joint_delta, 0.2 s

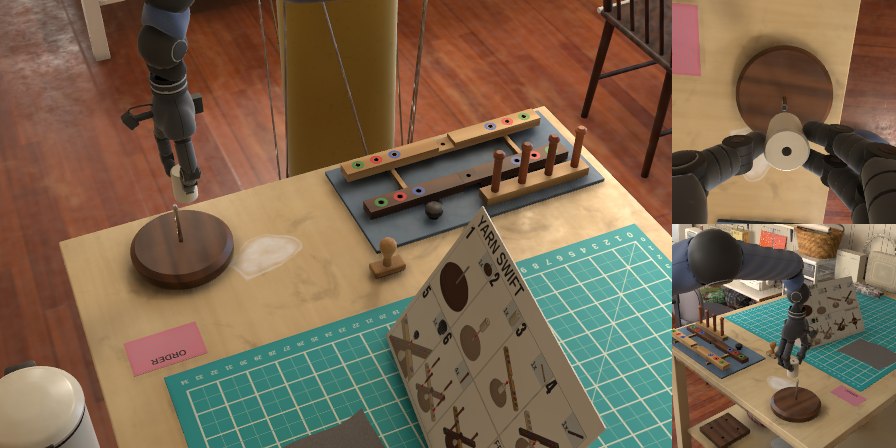R joints 125 45 -133 97 -70 21 -58, 800 -410 1085, 0 0 -100, -97 -26 0, 32, tips 0 -27 176, 15 27 178, -15 27 178. Torso joints 741. Base. Camera 2104 -316 2163, -72 9 -69, 15 99 -2

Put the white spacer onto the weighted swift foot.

R499501499495500501495485t500514495i500487496m500488497
